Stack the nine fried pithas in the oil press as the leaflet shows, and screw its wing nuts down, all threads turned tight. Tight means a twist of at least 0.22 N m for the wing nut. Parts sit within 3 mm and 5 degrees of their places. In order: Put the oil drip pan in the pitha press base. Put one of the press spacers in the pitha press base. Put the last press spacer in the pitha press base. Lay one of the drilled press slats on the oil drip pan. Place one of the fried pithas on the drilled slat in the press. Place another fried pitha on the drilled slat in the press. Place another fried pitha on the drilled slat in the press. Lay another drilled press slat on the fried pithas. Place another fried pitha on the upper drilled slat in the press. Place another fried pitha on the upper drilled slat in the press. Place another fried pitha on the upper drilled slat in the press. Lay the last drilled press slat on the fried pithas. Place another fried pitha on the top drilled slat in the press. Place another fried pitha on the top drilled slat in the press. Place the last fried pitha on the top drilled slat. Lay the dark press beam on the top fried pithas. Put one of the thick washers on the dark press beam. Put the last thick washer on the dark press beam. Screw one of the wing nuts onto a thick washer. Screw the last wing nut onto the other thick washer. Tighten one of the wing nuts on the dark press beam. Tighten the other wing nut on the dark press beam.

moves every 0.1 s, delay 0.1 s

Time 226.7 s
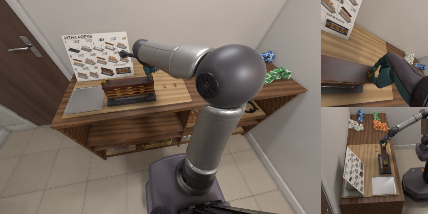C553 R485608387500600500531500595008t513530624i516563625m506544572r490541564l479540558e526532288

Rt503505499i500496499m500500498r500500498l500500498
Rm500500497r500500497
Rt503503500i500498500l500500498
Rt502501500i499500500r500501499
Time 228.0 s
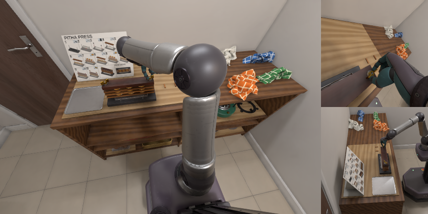C553 R485608387500600501573500568008t513529624i516562625m506543572r490541564l479540558e519536297

R502499499500536500500t502504499m500500498r500500498l500500498
R502500499500542500500t502502500
R501500499500529500500i499500500
Rt503501500i500501500
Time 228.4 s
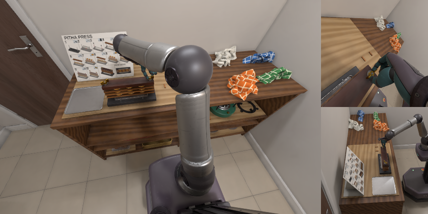C553 R485608387500600501590500543007t513530624i516562625m506543570r490541562l478540556e514540302

Rm500500501r500500501l501500501
Ri500501500
R501499499500501500500t502500500m500500502
R502499499500515500500i499502500r500500501l500500501
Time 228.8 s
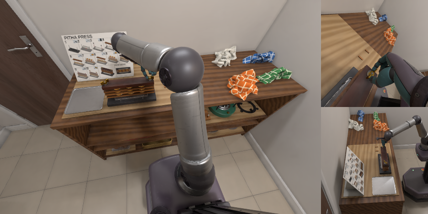C553 R485608387500600501594500534008t513530624i516562625m506543571r490541563l479539557e512541304

R502499499500536501500
R502500499500541500500m500500501r500500501l500500501
R501500499500529500500
Rm500500501r500500501
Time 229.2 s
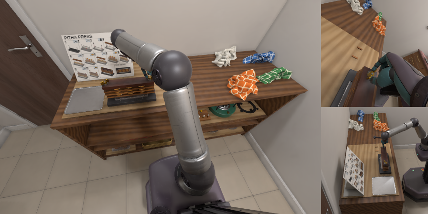C553 R486608387500600501600500499009t512529624i516563625m506543572r490541564l479539558e508546310

Ri499500500
Rt503502500
Rm500500499r500500499
R501499499500492500500
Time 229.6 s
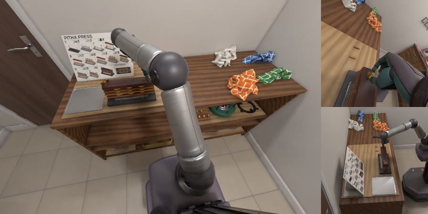C553 R485608387500600501600500493009t512529624i516563625m506543573r490541565l479539558e506548312

R501499499500481500500t503500500i499502501m500500501r500500501
R502497499500470500500t503498500i499504501m500500502l500500501e517483482
R502495499500464500500t503497500
R501489499500463500500t501497500i500503500r500499501l500500501
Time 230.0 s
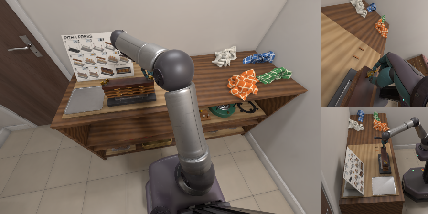C553 R486608387500600500599500517011t514528624i515566626m506543573r490541565l479539559e509545309

R500484499500464500500i500501500
R500485499500463500500
R501490500500459500500
R501495500501455500500
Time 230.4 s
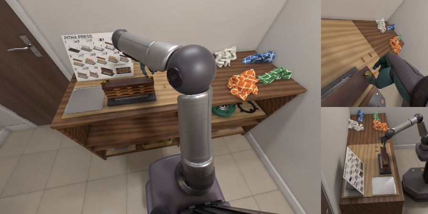C553 R485603387500600500578500563014t515526624i515567626m506543574r490540566l478539559e518537298

R501497499501453500500
R501498498501452500500
R500499498500452500500
R500499499500452500500
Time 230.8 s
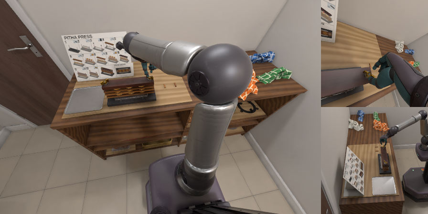C553 R485603387500600500538500592014t515526624i515567626m506543574r490540566l478539559e525533290

R500499499500452500500
R501499499501452501500
R501499499501452501500
R502498500501452501500
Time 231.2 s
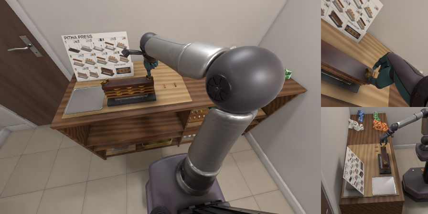C553 R485603387501600500482500598014t515526624i515567626m506543574r490540566l478539559e531531284

R501499500500452500500e526505519
R501499500500451501500
R501499499500451501500
R501498498500451501500
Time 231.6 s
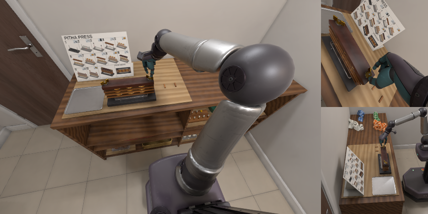C553 R485603387501600500432500573014t515526624i515567626m506543574r490540566l478539559e539532288

R501498498500451501500
R501499498500451500500
R501499499500452500500
R501500499500452500500
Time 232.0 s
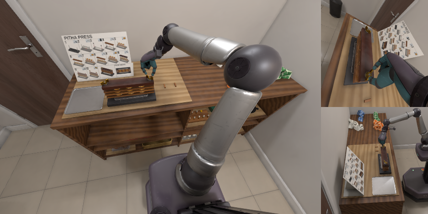C553 R484603387500600501403500523014t515526624i515567626m506543574r490540566l478539559e549539302

R501500499499452500500
R501500499499462500500
R501500499499477500500
hold
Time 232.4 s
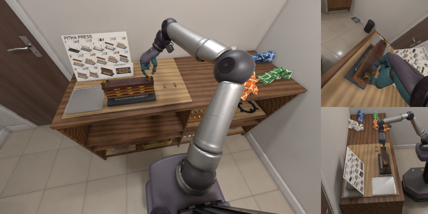C553 R485603386500600501404500472014t515526624i515567626m506543574r490540566l478539559e551550318

hold
hold
hold
R501502499500501500500
R501505499500502500500
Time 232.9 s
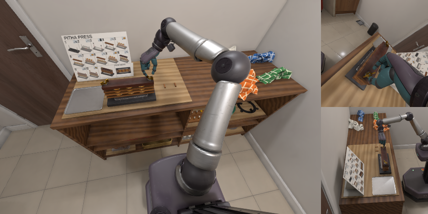C553 R485603386500600500405500468014t515526624i515567626m506543574r490540566l478539559e551552321

R501509499
R501511499
R501511499
R501509499500502500500i500498500
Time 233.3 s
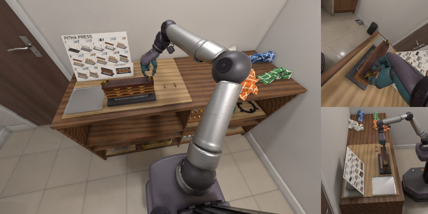C553 R485606386500600500405500469014t515526624i515567626m506543574r490540566l478539559e551552321

R500505500500513500500t501506499i501493498
R500502500500525500500t500503500i500498500
R500500499501534500500t501506499i501493499m500500499r500500499
R500499499501538500500t501511497i502489497m500500497r500500497l501500497
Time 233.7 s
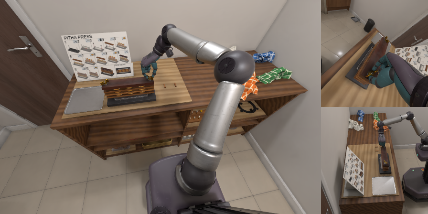C553 R485608387500600500402500482009t515529624i516563625m506543574r490540566l478539559e552549317

R500499499501539500500t500499500i499502500m500500501r500500501l501500500
R501499499500537501500t502499501i499504501r500500501l500500501
R501499499500526501500i498505501
R501499500501514501500t504500501
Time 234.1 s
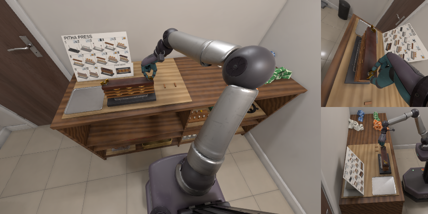C553 R485608387500600500403500526009t512528624i516563625m506543574r490540566l479539559e550541305

Rt505500501i498504500
Rt506500500
hold
R501499499500503500500t505500500
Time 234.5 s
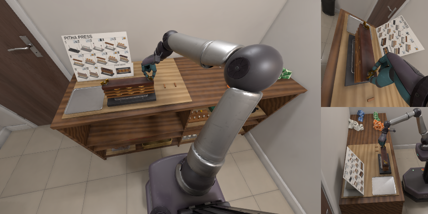C553 R485608387500600501407499538011t514528625i515565625m506543575r490540566l478539559e548539301

R500500499500521500500
R500500499500540500500
R500499499500539500500
Ri499501500
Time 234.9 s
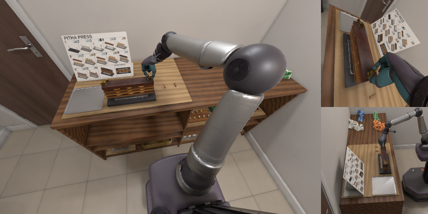C553 R485608387500600500417500555011t515528625i515566625m506543575r490540566l478539559e544536296

Rt504501500
R501499499500502500500
Ri499500500
hold
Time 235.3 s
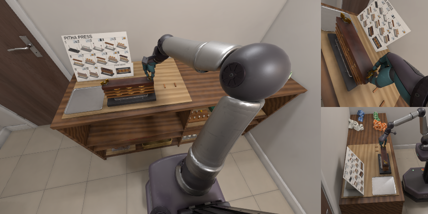C553 R485608387500600500430500571012t515528625i515566625m506543575r490540566l478539559e541534292

R501499499500502500500t504502499
R501500499500515500500i500499500
R501500499500530500500
R501499499500539500500
R500499499501530500500t504502500i499498500
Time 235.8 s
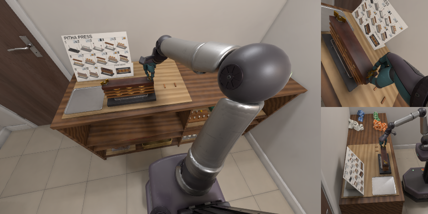C553 R485608387500600500441500580011t515528624i515566626m506543575r490540566l478539559e538533289

hold
R501499500501506500500
R501499500500502500500
Rt506504500
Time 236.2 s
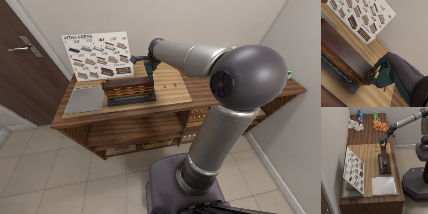C553 R485608387500600501463499593012t514527624i515565626m506543575r490540566l478539559e533531285

Ri500498499
R501499499500503500500
R501500499500516500500t506505499
R501500499500531500500
R502499499500539500500t507506499
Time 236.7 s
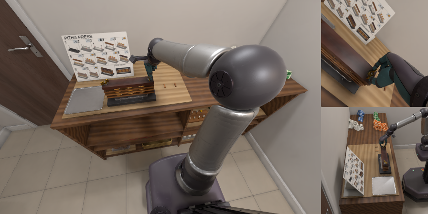C553 R485608387500600500468500595012t513527625i516565625m506543575r490540566l478539559e532531285

R503499500500530500500t510506499
Rt515506499
Rt519506499i496497499
Rt521506500
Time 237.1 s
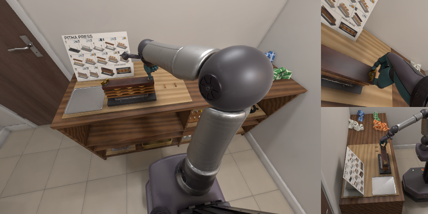C553 R484608387499600500501500600011t504528623i518565626m506543575r490540566l478539559e529531285

R505499499500503499500t523506500
Rt525507499i495498499
Rt527507499
R505499499500506499500t529508499i494497499
R505499499500513499500t531508498
R505499499500520499500i493497499
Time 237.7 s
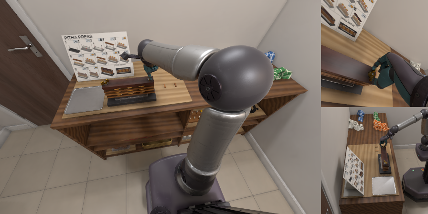C553 R484608387499600501502499600011t504528623i518565626m506543575r490540566l478539559e529531285

R505499499500518499500t532509498
Rt533509498
Rt534509499i492497498
R507499499499507498500t534510499
